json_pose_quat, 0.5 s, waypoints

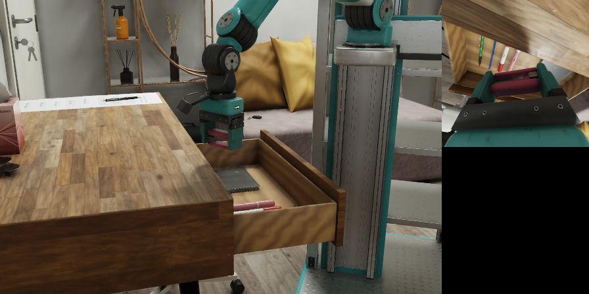R 697 -393 819, 0 0 -100, -43 -90 0, 74. Camera 1748 -45 1150, -91 -30 -30, -31 95 -1
{"arm": {"position": [0.697, -0.393, 0.819], "rotation": [0.002, 0.976, -0.218, 0.003], "gripper": 0.074}}

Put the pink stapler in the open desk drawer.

{"arm": {"position": [0.601, -0.339, 0.805], "rotation": [0.001, 0.998, 0.070, -0.001], "gripper": 0.064}}
